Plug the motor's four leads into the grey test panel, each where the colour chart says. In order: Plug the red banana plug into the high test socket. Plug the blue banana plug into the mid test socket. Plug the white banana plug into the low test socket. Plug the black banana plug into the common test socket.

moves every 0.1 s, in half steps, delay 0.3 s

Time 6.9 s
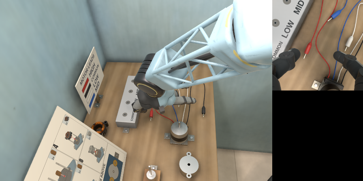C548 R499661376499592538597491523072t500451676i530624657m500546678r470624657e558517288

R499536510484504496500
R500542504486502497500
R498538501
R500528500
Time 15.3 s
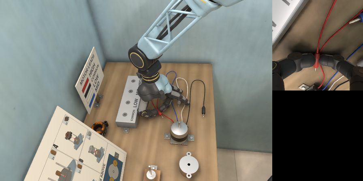C548 R500678380509599491587497549004t500484657i530623659m500511660r470611668e557524339

R499506498i500491507r500492505
R499496498
R497484499
R497462502501500506500t500519489i500492506m500470478r500492505
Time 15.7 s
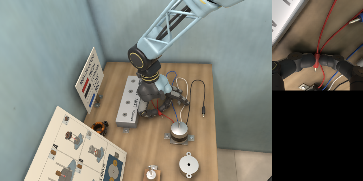C548 R500678380509599491587496549004t500484657i530621660m500511660r470609669e556524338

R496440509507498508500i500492506r500493503
R491424517520492514500i500492505
R486422527531486521500i500492505r500497501
R482430529538482524500i500492505r500497501
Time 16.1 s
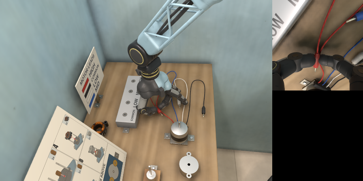C548 R499668381505600495587498550004t500484657i530612667m500511660r470599675e559517337

R482444532540482525500i500492504
R482456532541484527500
R480462533541484529500
R481470535539482530500i500495502
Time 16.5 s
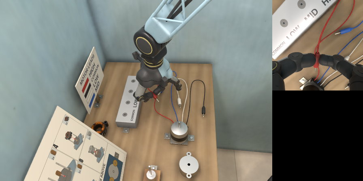C548 R495656387489598518581499559004t500484657i530603673m500511660r470596676e563502325

R480476537537482531500
R480482537537484534500
R479484536537484534500e492514510
R480490533535482535500e485530514
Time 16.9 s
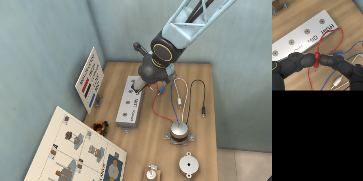C548 R490648397461582543572497570004t500484657i530596675m500511660r470595676e565497320

R479494536534482538500e477548521
R478502537532482539500e471566526
R478508537531482540500e465584528
R477516535529480541500e462604534
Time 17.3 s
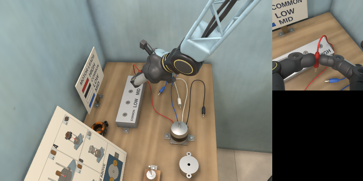C548 R485645405437556554563496578004t500484657i530596676m500511660r470595676e563502323

R475524536528480539500e467616550
R479534531523484535500e478610569
R483540526516488527500e486600562
R488538519507494516500
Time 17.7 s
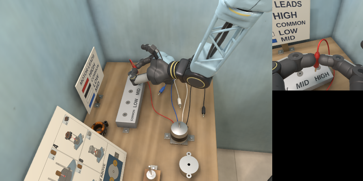C548 R479648412418525552553495585004t500484657i530596676m500511660r470595676e556521331

R491534508
R495520503501498502500
hold
R500502500
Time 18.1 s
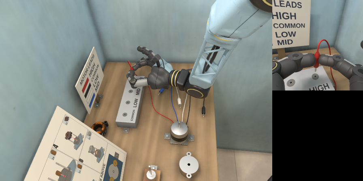C548 R476655415415514550550496587004t500484657i530596676m500511660r470595676e554537340

hold
hold
R501504502501500502500
R502506503502502503500
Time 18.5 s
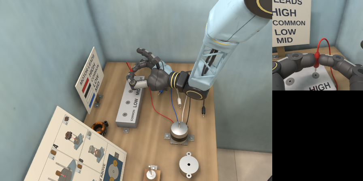C548 R476655416414514550550496587004t500484657i530596676m500511660r470595676e554538340

R499514503502502503500
R499520503502500503500
R501520502
R499514503
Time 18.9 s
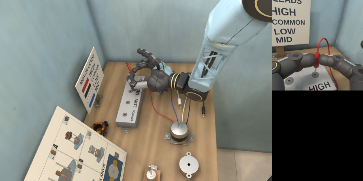C548 R476657416414512550550496586004t500484657i530596676m500511660r470595676e553541341

R497508502
R498508501
R500508500
R500506500
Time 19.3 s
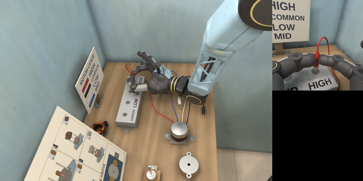C548 R476660416414511550550495586004t500484657i530596676m500511660r470595676e553545342

hold
R502504499
hold
hold
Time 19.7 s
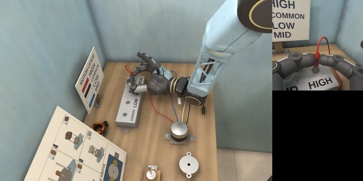C548 R476661417414511550550496586004t500484657i530596676m500511660r470595676e553546342

R500504500
R502508499
R502510499
R502512499
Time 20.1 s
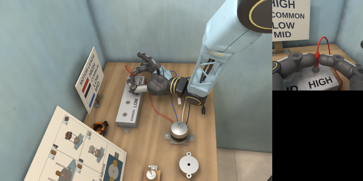C548 R476661416414511550550496586004t500484657i530596676m500511660r470595676e553546342

R502512499
R502512499
R502516499
R503518498e497516490
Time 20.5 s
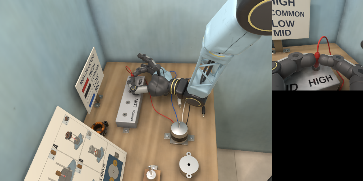C548 R476663416414510550550496586004t500484657i530596676m500511660r470595676e553548342

R503518498e498514492
R505516497
R505518497
hold
